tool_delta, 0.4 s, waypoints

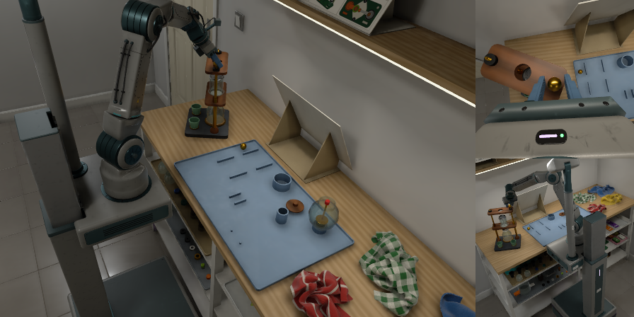R -38 664 1435, 50 83 24, 42 0 -91, 38. Base. Camera 1024, 4 63 78, 100 -7 0

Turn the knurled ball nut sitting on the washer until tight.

R497499501512462470500 B500500500
